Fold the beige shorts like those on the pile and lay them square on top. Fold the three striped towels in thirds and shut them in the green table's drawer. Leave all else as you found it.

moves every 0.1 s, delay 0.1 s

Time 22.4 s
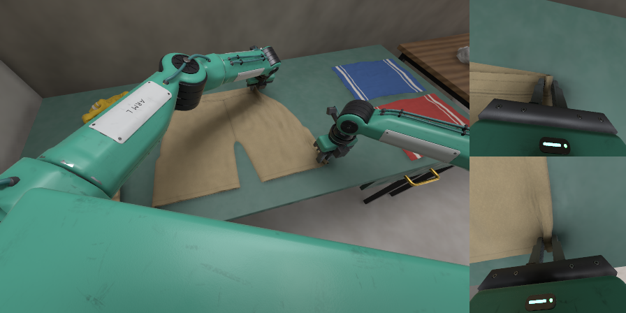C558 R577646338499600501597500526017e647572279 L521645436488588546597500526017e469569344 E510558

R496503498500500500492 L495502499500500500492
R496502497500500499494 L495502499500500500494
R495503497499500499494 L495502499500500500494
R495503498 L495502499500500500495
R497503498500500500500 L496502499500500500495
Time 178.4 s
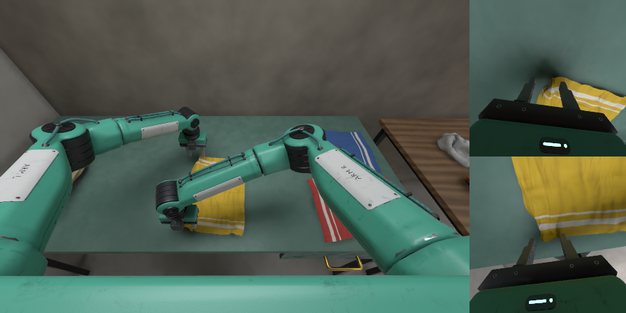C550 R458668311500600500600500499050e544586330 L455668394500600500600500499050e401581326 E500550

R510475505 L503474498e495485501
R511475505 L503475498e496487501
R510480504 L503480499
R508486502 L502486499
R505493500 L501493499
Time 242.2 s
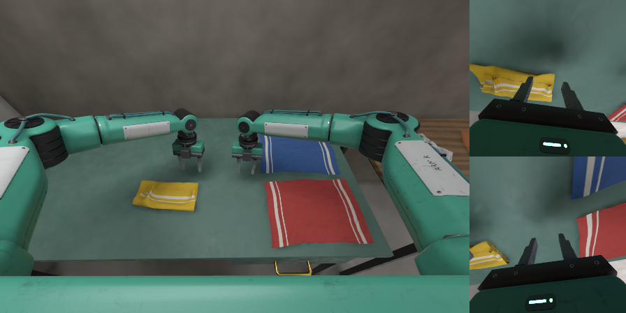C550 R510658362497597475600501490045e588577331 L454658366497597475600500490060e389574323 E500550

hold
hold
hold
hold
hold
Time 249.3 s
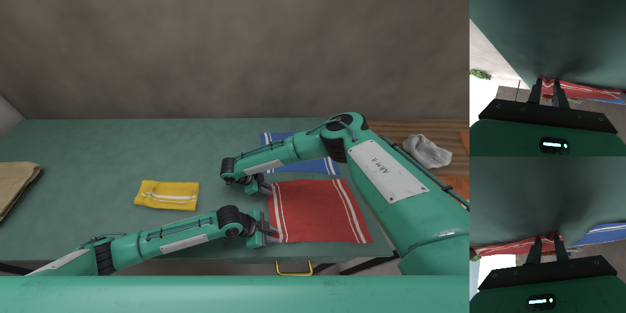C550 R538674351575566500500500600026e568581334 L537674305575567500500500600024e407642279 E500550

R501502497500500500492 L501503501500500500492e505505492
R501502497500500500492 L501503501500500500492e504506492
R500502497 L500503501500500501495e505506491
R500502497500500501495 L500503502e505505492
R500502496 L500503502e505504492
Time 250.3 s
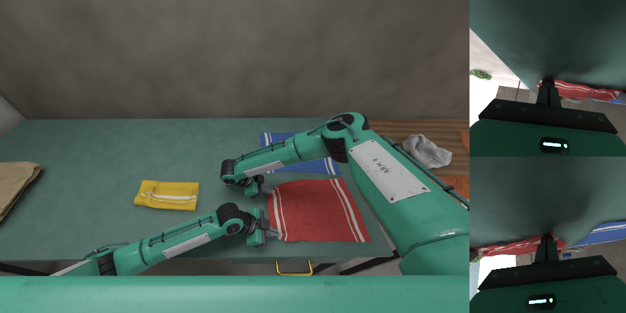C550 R537674349574567501500500600002e569581334 L537674307574567500500500600002e411646273 E500550

R504486499500500502500 L506486499500500502500e512504499
R505481499500500503500 L507480498500500503500e518507494
R506477499500500504500 L508476498500500504500e526510489
R508474499500500504500 L509474498500500504500e528508493
R509473499500501504500 L509472498500500504500e529507495
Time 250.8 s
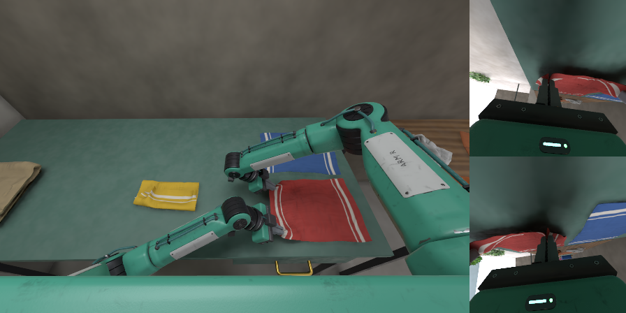C550 R540665349571571501499500600002e575574335 L540665307571571500500500600002e418649270 E500550

R509473500500501504500 L507472498500501504500e529505499
R509473499500502504500 L506473498501502505500e531504499
R510472498500503504500 L506473498501503505500e530500504
R511472497500504504500 L507472497500503504500e529498507
R511473496500504505500 L506472497500503504500e531498505
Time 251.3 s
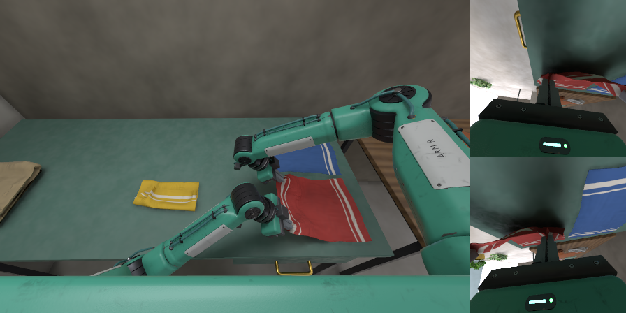C550 R545649349565576498503500600002e587563334 L544650306565576498503500600002e434651269 E500550

R511473496500503505500 L505473496501504505500e529496508
R510472496501503504500 L504473496501504505500e524493515
R508473495500504504500 L502473496500504505500e519490520
R505473495500505504500 L500473496500504504500e517489521
R504472495501507503500e512479493 L497472496501507503500e511486526
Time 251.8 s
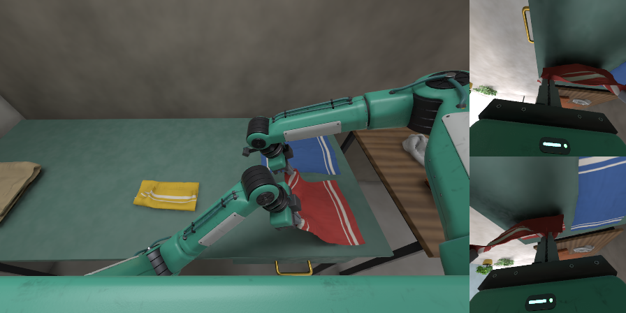C550 R550635347558582494510500600002e600553330 L546635304558581494510500599002e447648276 E500550

R503471493501509503500e507470494 L495472495501509503500e507484530
R502470493501510503500e508472493 L491471495501510503500e507484528
R501470492501510503500e511480492 L488471495501511503500e508484525
R502471491501511503500e512485491 L486472495501511504500e500479532
R502471490500511503500e510479491 L485472495501510504500e490472541
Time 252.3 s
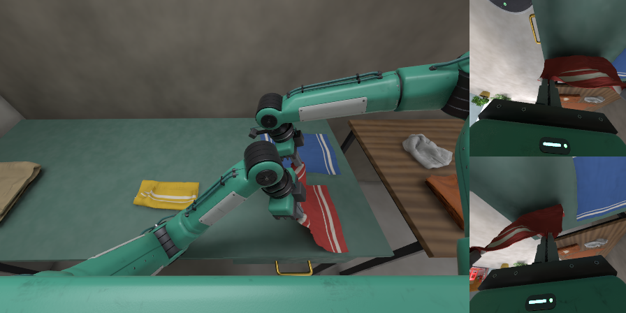C550 R552619344551585487526499597002e606541326 L542619302552585486527499596002e452640290 E500550

R501472490500510503500e507473490 L483473496501510503500e484468543
R500474490501510503500e507477490 L482474495500510503500e482466540
R499476489501510503500e509485490 L482476495500511503500e483466535
R499477489501511503500 L483478495501511503500e485468530
R498479488501511502500 L483480496501511503500e485469527
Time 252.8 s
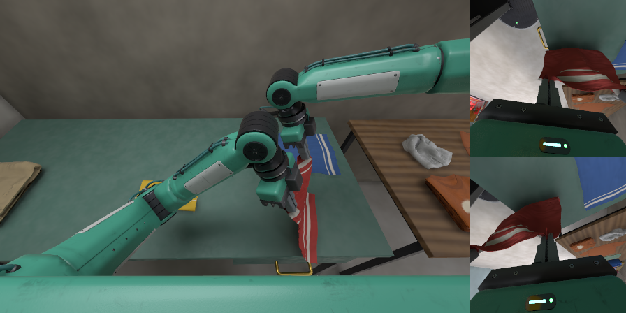C550 R552605339543588479544500590002e611530320 L533605301543588479545500589002e445624310 E500550

R496480488502511502500 L482481496502512502500e485469524
R495480487502512502500 L480481496502512502500e483468522
R494480486502512502500 L479480496502512502500e482467521
R492481485502512502500 L479481496502512502500e481467519
R491482484502512502500 L478482497502512502490e481466516
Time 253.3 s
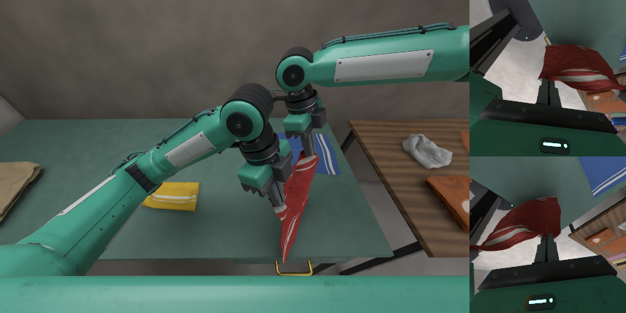C550 R550593332534590474562498578002e616524315 L523593299534590474563498578002e436606323 E500550

R491483484502512502500 L478483496501512503500e479466514
R490484483502512502500 L477484496501512503500e478466512
R489486482502512502500 L477487496502512502500e476468510
R488487482502512503500 L477488497502512502500e476470508
R488490482502512503500 L477490497502512502500e478471505
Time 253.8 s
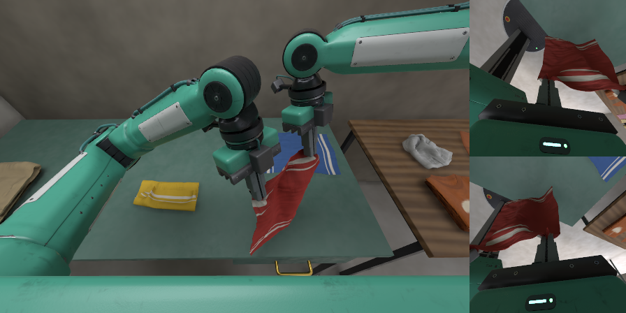C550 R544585324525593471578498562002e618519312 L511585298524592471579499562002e425588331 E500550

R488492482502512502500 L478492497502512502500e478472503
R489496483501512502500 L479496497502512502500e478475501
R488499482501512502500 L479499497502512502500e477477500
R488500482502512501500e502501499 L480500497502512502500e478478498
R488500481503512501500e501501500 L480500497502512501500e479478497
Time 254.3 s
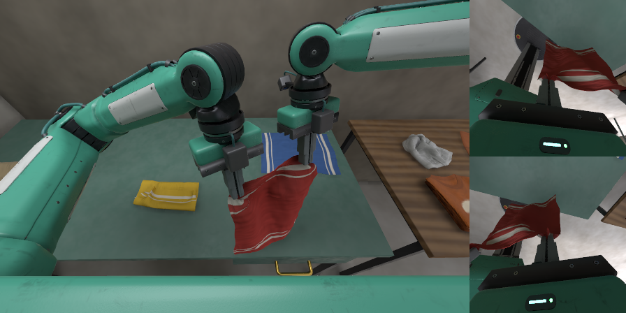C550 R538582315515594470590500543002e619516309 L500582296515594470590500543002e413573332 E500550

R488500481502512501500e500497499 L481500497502512501500e479479496
R487501480502512501500 L481501496502512501500e479480496
R486501480502512501500 L482501496502512501500e482479495
R485500480502512501500 L482500497502512500500e480480494
R485500479502512501500 L482500497502512500500e483479493
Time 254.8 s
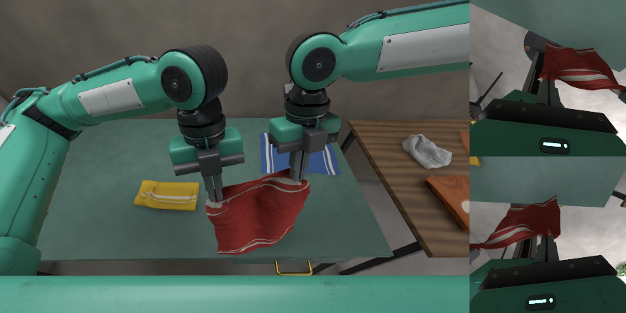C550 R531583305507596472598499522002e618515308 L490583295507595471598499522002e402563330 E500550

R485501479502512501500 L482501497502511501500e486487495
R486500481502511501500 L485500498502510501500e489492496
R489501483501509501500 L487501498502509501500e490494496
R492500488501506501500 L491500498501507501500e492491497
R494501492501504500500 L494501498501505500500e493489496
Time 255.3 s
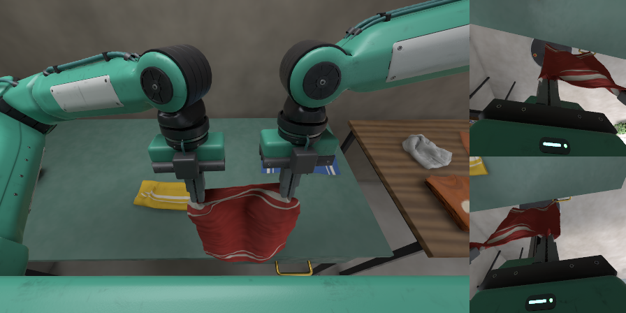C550 R525582295501597474600500503002e615509308 L482582294501596474600500503002e395555327 E500550

R497500495500502500500 L497500499
hold
R500500499 L500500499
hold
hold
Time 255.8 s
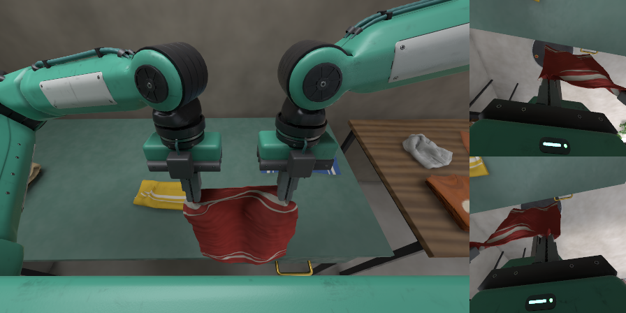C550 R523581294500597474600500501002e614507308 L480582294500597474600500500002e393552326 E500550

hold
hold
hold
hold
hold
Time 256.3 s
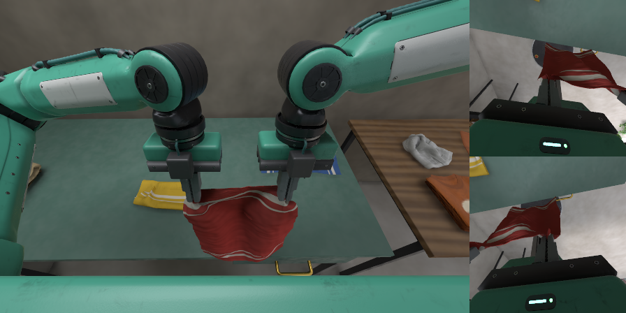C550 R523582294500597474600500501002e614507308 L480582294500597474600500500002e393552326 E500550

hold
hold
hold
hold
R500504500 L500505499
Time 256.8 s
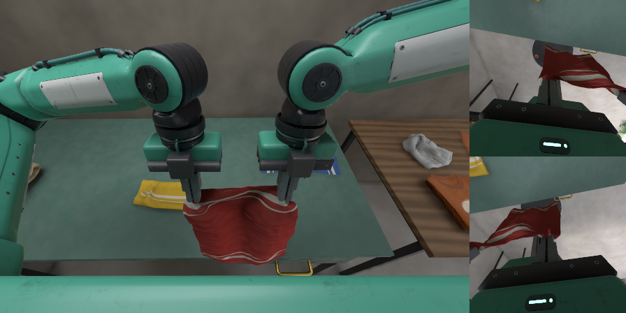C550 R523582294500597474600500501002e614507308 L480582294500597474600500500002e393552326 E500550

R500509501501500500500 L500509500
R500515502502500500500 L500514503501500500500
R500518505 L500517505502500500500
R500519509502501500500 L500519509503500500500
R500518514503501500500 L500518514503500500500
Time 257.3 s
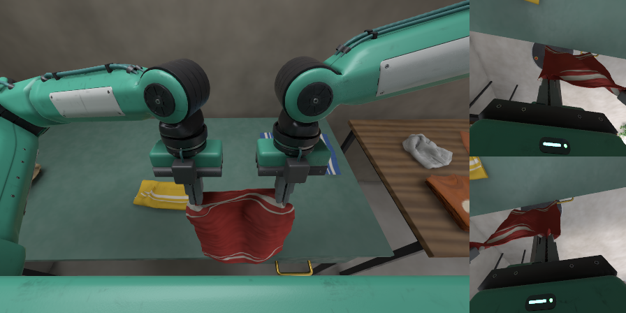C550 R524588296500597476600500501002e613510310 L480588296500597476600500500002e392555326 E500550

R500517519504500500500e497504505 L500517519503500500500
R500516523504500500500 L500516522504501500500
R499515524503500500500 L500515524504500500500
R500515524503500500500 L500516524504500500500
R500515523504500500500 L500516523503500500500
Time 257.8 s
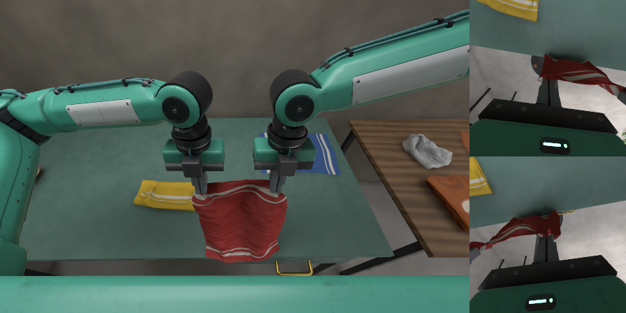C550 R523597308500598481600500500002e612514313 L480597308500598481600500500002e391560325 E500550

R500515522504500500500 L500515522503500500500
R500516521504500500500 L500516521504500500500
R500516521504500500500e496506506 L500516521504500500500
R500516521503501500500e494506506 L500516522504500500500
R500516521503501500500e495507506 L500516522504500500500
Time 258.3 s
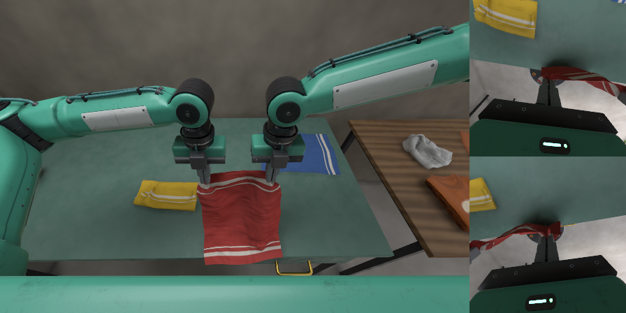C550 R523605320500599487600500501002e610518316 L480606320500599487600500500002e389565324 E500550

R500516521504500500500e496508506 L500516521504500500500
R500516521504500500500e495508506 L500516520504501500500
R500517520504500500500e495509506 L500517520504501499500
R500517521504500500500e495509506 L500517520504500499500
R500518520504500500500e496508506 L500518520504500500500
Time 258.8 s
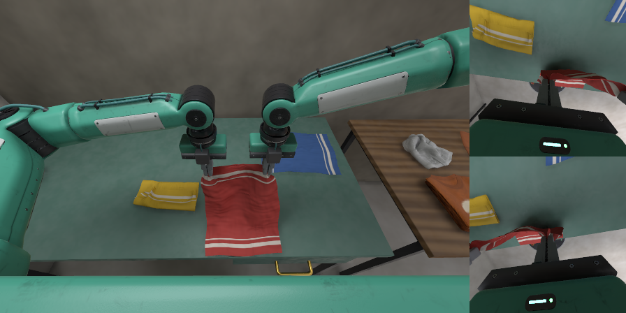C550 R523614332500600494600500500002e608522320 L480614332500600493600500500002e389568323 E500550

R499518520504500500500 L501518520504500500500
R500518520504500500500 L501518520504500500500
R500518519504500500500 L500517520504500500500
R500517519504500501500 L500518519504500500500
R500518520504500500500 L500518519504500500500
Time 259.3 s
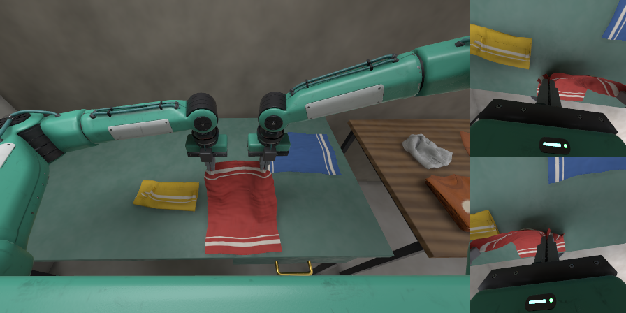C550 R523624343500600500600500501002e605528323 L480624343500600500600500500002e390572323 E500550

R500518520505500500500 L500518520505500500500
R500518520505500500500e492508506 L500518520505500500500
R500518519505501500500 L500518519505500500500
R500518519506501500500 L501518519505500500500
R500518519505500500500 L500518519506500500500
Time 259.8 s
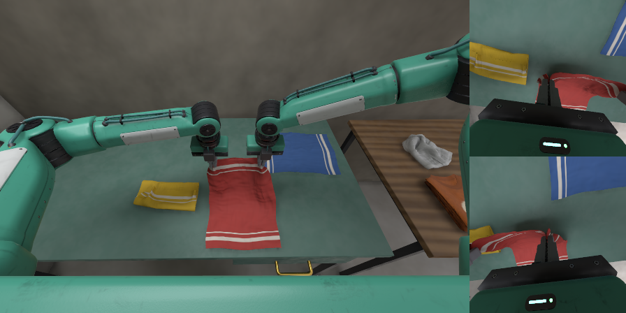C550 R523634354500600508600500500002e601533326 L480634354500600508600500500002e392576323 E500550

R500517519505500500500 L500517519505501500500
R500516517505500500500 L500516517505501499500
R500513514504500500500 L501513514504500499500
R500509510503500500500 L500509510503500500500
R500507506e496502502 L500506506502500500500
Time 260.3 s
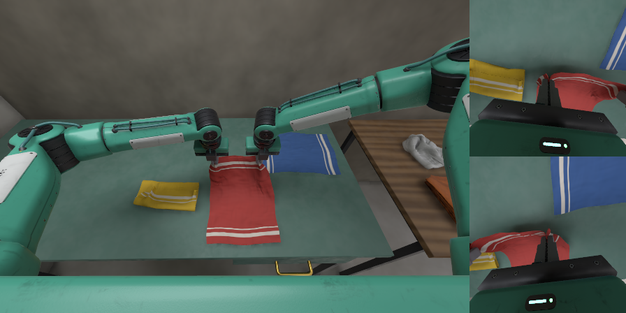C550 R523642363500599516600500500002e599539328 L480642363500599516600500500002e394580323 E500550

R500504503 L500504503
hold
hold
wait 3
L500499498
hold
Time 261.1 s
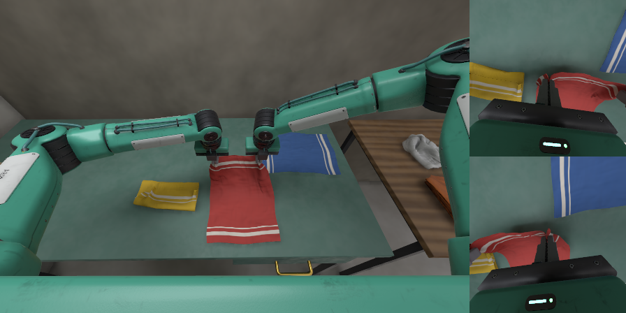C550 R523643365500599517600499500002e597540329 L480643365500599517600500500002e394581323 E500550

hold
hold
R500503499502500501500 L501504500502500500500
R500507500504500501500 L501508500504500500500e500500500
R500512500506500500500e503513501 L500512500506500500500
R500515501508500500500e505520501 L499514501507500500500
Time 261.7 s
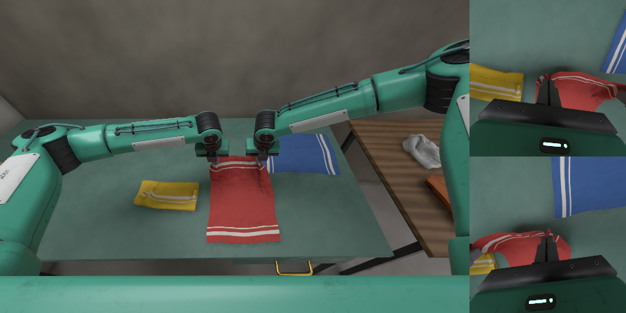C550 R523644365500598520600500500002e598540329 L481645365500598520600500500002e394581323 E500550

R500517501510501500500e501521502 L500516501509500500500
R500516501511501500500 L501516501511500500500
R500514496512500500500 L500515496512501500500
R500512490512500500500 L499513489512501500500
R500511484512500500500e506521499 L500510484512500500500
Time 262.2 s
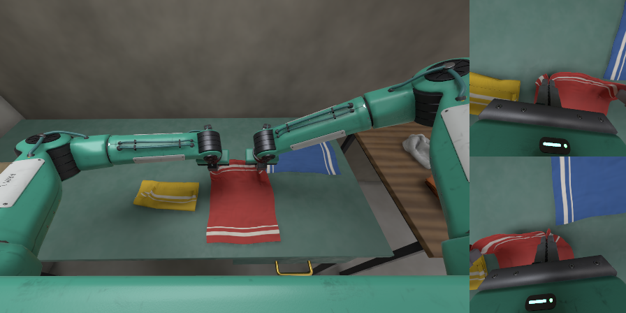C550 R523652365500593537600500500002e599549330 L480653365500593536600500500002e393585321 E500550

R500510482512500500500e508529497 L500510482512500500500e499508496
R501509482511500500500e506527498 L501509482511500500500e498512494
R500509483510500500500 L501509483510500500500e498514493
R499509483510500500500 L499510482509500500500
R499508483510500500500 L500508483509500500500
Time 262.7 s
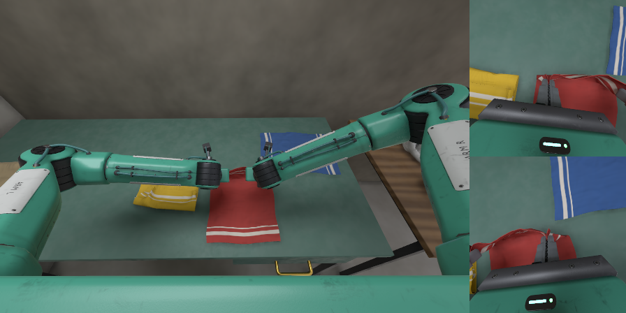C550 R523658357500584555600500500002e601561329 L480658357500584555600500500002e391592318 E500550

R501509483510500500500e500526497 L500508483510500500500
R501509484510500500500e504532494 L501508483510500499500
R500509484509501500500e502529495 L500510483509500500500
R500510484508501500500e498525496 L500511484507500500500
R500512484507500500500e500528493 L500512485507500500500
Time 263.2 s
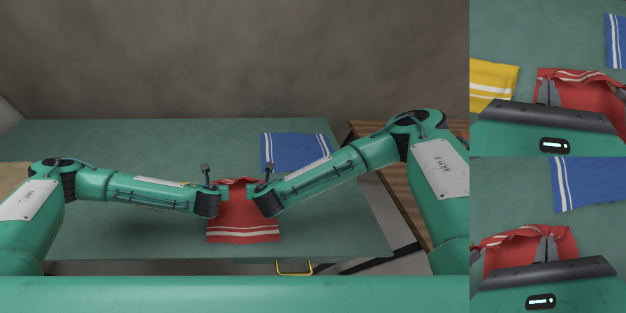C550 R523662348500573569600500500002e601574327 L480662348500573569600500500002e391600314 E500550

R500513485506500500500e503530491 L500512486507500500500
R501512487506500500500e501526492 L500512487506500500500
R500510489505500500500e498520494 L500510489505500500500
R500508492504500500500e499515495 L500508492
R500506494503500500500e501513495 L500506494502500500500
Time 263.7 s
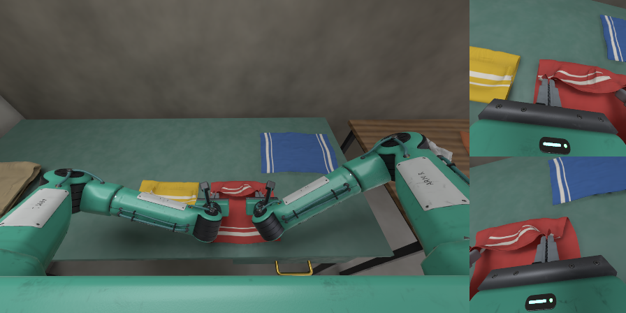C550 R523668341500565576600500500002e601588324 L480668341500565576600500500002e393606311 E500550

Re502508496
hold
hold
hold
hold
R502503499501500500510 L498502498501500500510
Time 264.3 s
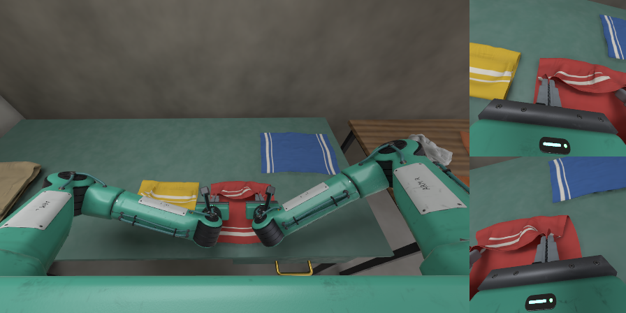C550 R523669340500563578600500500002e601591322 L481669340500563577600500500002e393608310 E500550

R504505498502500500520 L496504497502500500520
R506504496 L494505496
R507503495500500500522e509506493 L494503496501501500540
R506502493e509507492 L494502493500500500537
R505501490e506504495 L495501490500500500500
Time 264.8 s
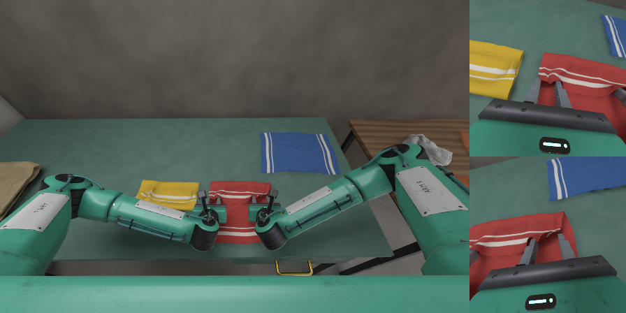C550 R526671339500562579600500500044e604593321 L478671339500562579600500500040e392608309 E500550

R503498483499500500500e502503497 L497499483499500500500
R501498476498500500500e500505497 L499497477498500500500
R500497473497500500500 L501496473497500500500
R500496473e503514492 L501496472497500500500e502505497
R500496473498501500503e506519487 L500496473498500500500e502506498
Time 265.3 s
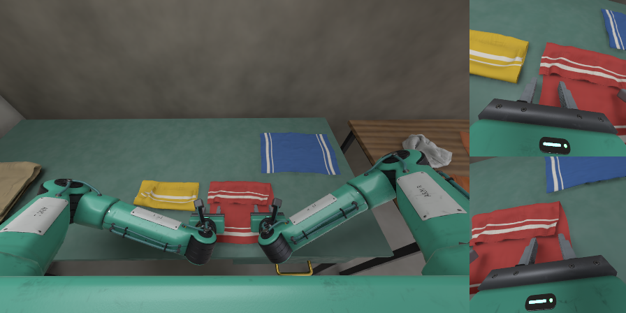C550 R527670328499564577600500501044e605596318 L477670328500565576600500500045e390610306 E500550

R500497473497500500500e504517489 L500497474498500500500e502506496
R499497474497500500500e500511493 L500498473497500500500e503508495
R499498474498500500500e496510496 L500498473497500500500e504509495
R499500473498500500500e495511496 L501500474498500500500e504510494
R500502474497500500500 L501501475498500500500e505510494
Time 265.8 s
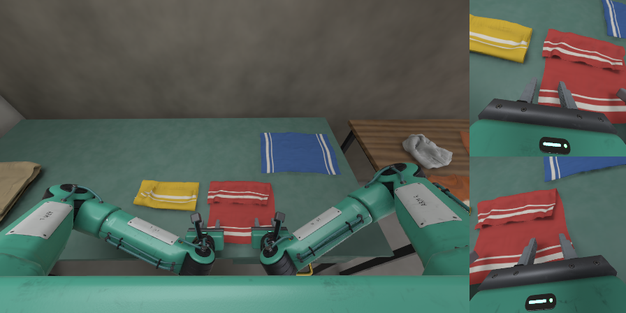C550 R527668314500568574600500500047e606603314 L477668314500568573600500500045e391614304 E500550

R501503477e502516488 L501503477498500500500e505510494
R501504481498500500500e506519483 L501504481498500500500e504509495
R501504485e505515486 L501503485e504507496
R500503490 L501502490499500500500
R500502495 L500502495
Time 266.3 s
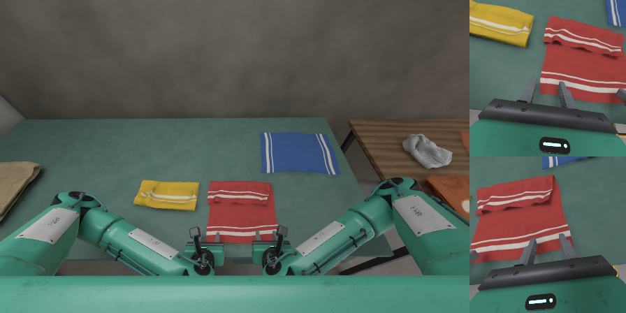C550 R527669304500570571600500500047e607611308 L478669304500570571600500500045e393619302 E500550

hold
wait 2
R503501500 L503501499
R506502501e511501492 L506502499
R509504501e515502488 L509504498
R510505501e515501488 L509505498
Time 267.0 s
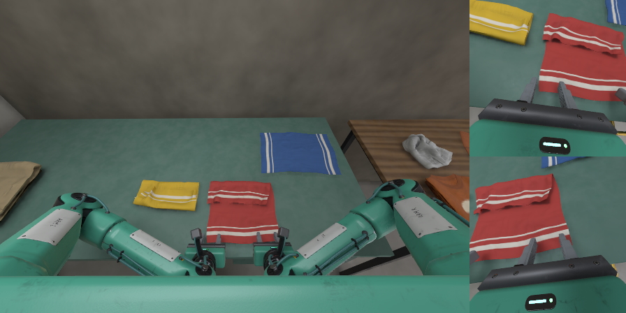C550 R528670304499570571600500501047e609612306 L479670303500571571600500500045e395620301 E500550

R508507500e511500491 L508507499
R505508500 L506508500
R503508499 L504508499
R502507499 L502506499
L501504499
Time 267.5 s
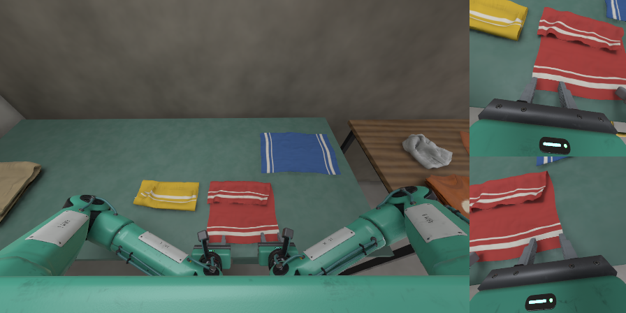C550 R532673304499570571600500501047e614612302 L483673303500571571600500500045e399623301 E500550

hold
R500501499500500500497
hold
hold
hold
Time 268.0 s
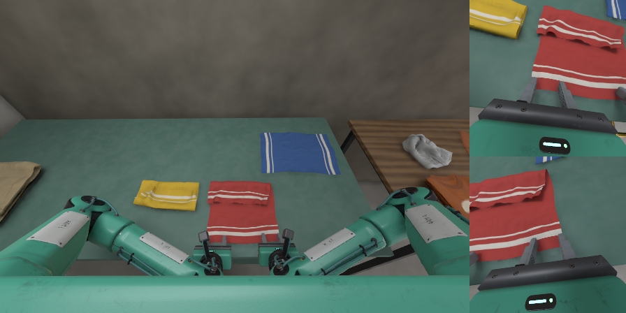C550 R532674304499570571600500501044e614613302 L483674303500571571600500500045e399623301 E500550

R499501500500500500494 L501502499500500500494
R498502500500500500490 L502502499500500500490
R497502499500500500493 L502502499500500500492
R498502499499500500490 L501502499499500500490
R498502499 L501502499
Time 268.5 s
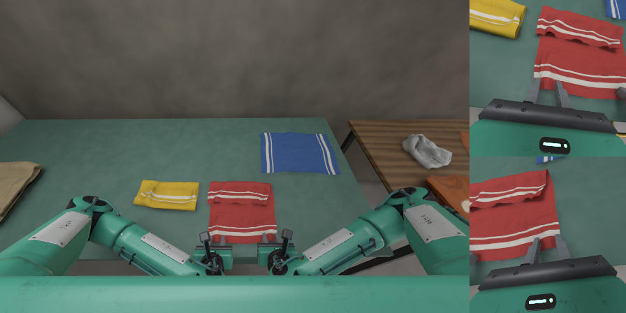C550 R531674304499570571600500501025e614613302 L484674303500570571600500500025e400623301 E500550

R498502499500500499490 L502502500500500500490
R498502499
R498502500500500500493 L501502499500500500492
R498502500500500500493 L502502499499500500492
R498502499500500500495 L502502499499500500495
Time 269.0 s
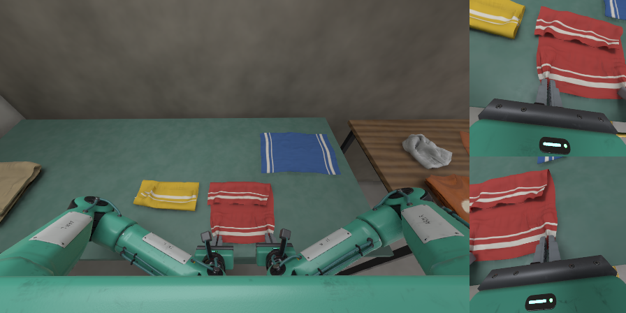C550 R530674305500570571600500500006e613614302 L485674303500570571600500500005e401624301 E500550

R497502499 L502502499
L502502499500500500500
hold
hold
hold
R499500500498500500500 L501500500498500500500
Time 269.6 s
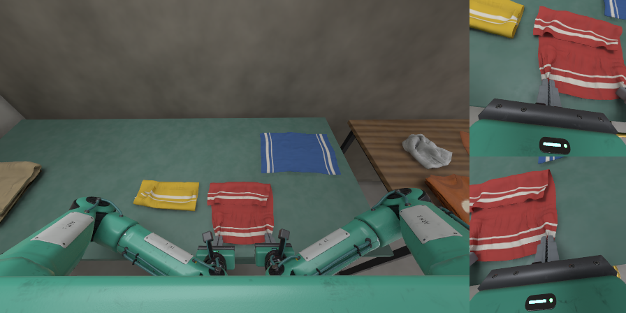C550 R529674304500570571600500500002e612615302 L486674303500571571600500500002e402624301 E500550

R499497501495500500500 L500497501496500500500
R500492503493500500500e505488507 L500492503493500500500e495491507
R500488503491500500500e506484508 L499488504491500500500e494488508
R500486505489500500500e508482507 L499487505489500500500e492487508
R501486507488500500500e510481507 L499486507488500500500
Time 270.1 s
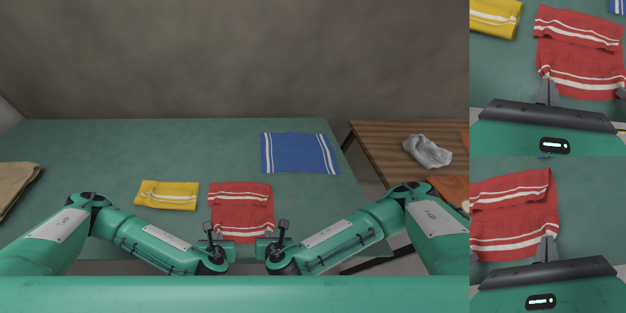C550 R529670306500578562600500500002e613610304 L486670305500578562600500500002e400621303 E500550

R501486508488500500500e509480507 L499486508487500500500
R500487508488500500500e508480507 L499487509488500500500
R500487509487500500500 L499487509488500500500
R500488510487500500500 L499488510487500500500
R500489512487500500500 L499489512487500500500
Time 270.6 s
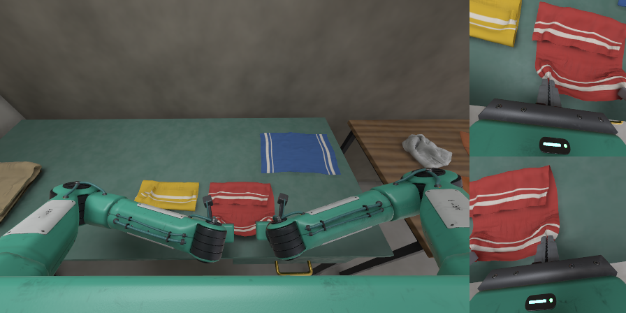C550 R529663311500591542600500500002e618600308 L485663310500591542600500500002e396614307 E500550

R500490512487500500500 L499489514488500501500
R500491513487500500500 L500490515488500501500
R500492513487500500500 L500491515487500500500
R500493514488500500500 L499493515487500500500
R500494515488500500500e499485507 L499494516488500500500
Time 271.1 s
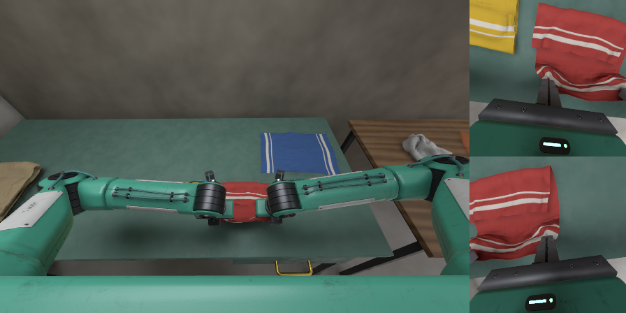C550 R529658318500598519600500500002e621591310 L485657318500598519600500500002e393608310 E500550

R500495515487500500500 L499495517488500500500
R500495515487500500500 L499496517488500500500
R500496516487500500500 L500497517487500500500
R500498516488500500500 L500498517487500500500e506492508
R500500516488500500500 L500499517488500500500
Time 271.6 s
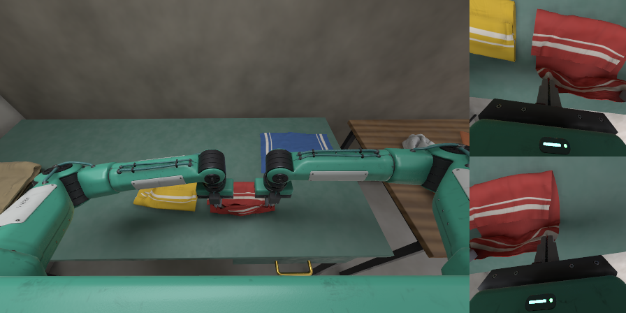C550 R529655327500600496600500500002e620585314 L485654327500600496600500500002e393603313 E500550

R500501516487500500500 L499500518488499500500
R499502516487500500500 L499502517488499500500
R499503516487500500500 L499503517487500500500
R500504515488500500500 L500504516487501501500
R501504514488500500500 L499505516488500501500
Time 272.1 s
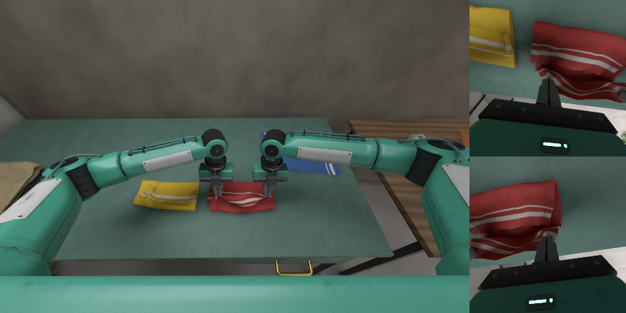C550 R529655336500596472600500500002e615585317 L484655336501596472600499500002e398602316 E500550

R500505513487500499500 L499506515488500500500
R500506513487500499500 L499506515488500500500
R499508513488500500500 L500507515488500500500
R500509513488500500500 L500509514488500501500
R500510512488500500500 L500511512488500501500
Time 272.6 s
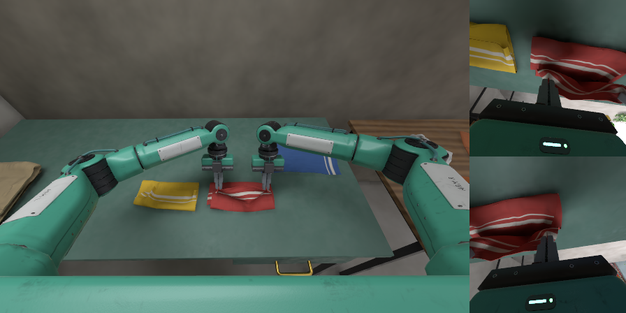C550 R529658343500587450600500500002e606588321 L484658345501587450600499500002e407602320 E500550

R500511510488500500500 L499511511488500500500e522496509
R500511508488500500500 L499511510488500500500e524492511
R500511508488500500500 L499511510488500500500e527495509
R500512507487500499500 L500513507488500501500e531498507
R500512506487500499500 L499512507488500501500e534497507
